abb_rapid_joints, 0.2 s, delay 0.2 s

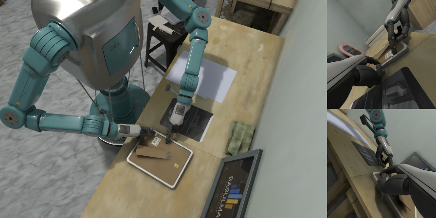R joints -17 44 -4 129 43 -35 -9, 388 -228 3, 26 18 -95, 79 52 32, 0, tips 33 78 94, 32 105 123, 6 40 64. L joints 70 13 -93 79 67 -22 -6, 487 -119 -5, 8 -29 -95, -28 91 -30, 0, tips 33 -78 94, 27 -117 118, 6 -40 64. Torso joints 235. Camera 683 -482 942, -27 40 -88, 83 56 -1
T_ROB_R: MoveAbsJ [-16.8,43.8,-4.1,128.9,42.7,-35.2,-8.6], vmax, fine, tool0;
T_ROB_R: g_MoveTo 0.0;
T_ROB_R: Set_thumb [33.1,77.9,94.5];
T_ROB_R: Set_index [31.7,105.5,123.0];
T_ROB_R: Set_middle [5.6,40.3,63.9];
T_ROB_L: MoveAbsJ [70.5,12.8,-92.7,79.3,67.0,-21.9,-5.6], vmax, fine, tool0;
T_ROB_L: g_MoveTo 0.0;
T_ROB_L: Set_thumb [32.6,-77.9,94.4];
T_ROB_L: Set_index [26.5,-117.2,118.1];
T_ROB_L: Set_middle [5.8,-40.0,64.2];
Set_torso [235.3];

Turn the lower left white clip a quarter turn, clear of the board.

T_ROB_R: MoveAbsJ [-12.8,42.6,-5.4,127.4,41.3,-38.8,-7.3], vmax, fine, tool0;
T_ROB_R: Set_thumb [33.2,78.0,94.6];
T_ROB_R: Set_index [25.1,111.5,121.0];
T_ROB_R: Set_middle [5.6,40.6,64.4];
T_ROB_L: MoveAbsJ [71.0,10.8,-94.5,76.6,67.4,-25.4,-5.8], vmax, fine, tool0;
T_ROB_L: Set_thumb [32.6,-77.6,95.1];
T_ROB_L: Set_index [26.1,-78.2,126.3];
T_ROB_L: Set_middle [5.8,-39.7,64.5];
Set_torso [234.1];
